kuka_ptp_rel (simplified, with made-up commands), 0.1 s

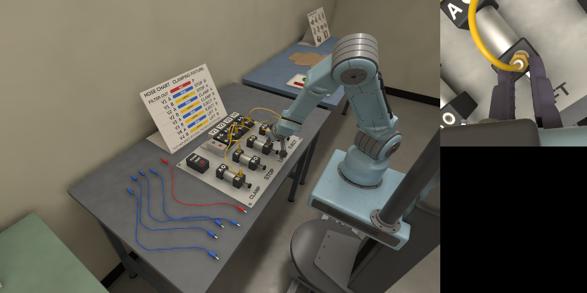R joints -64 34 -49 144 6 -10 55, 428 79 80, 47 -25 -85, -50 -87 -2, 14. Torso joints 510. Base. Camera 110 875 747, 46 -61 -64, -81 -59 -1

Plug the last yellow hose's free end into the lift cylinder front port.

PTP_REL {A1 0.68, A2 0.58, A3 0.80, A4 0.06, A5 0.30, A6 -0.85, A7 0.42}
GRIP(0.0)
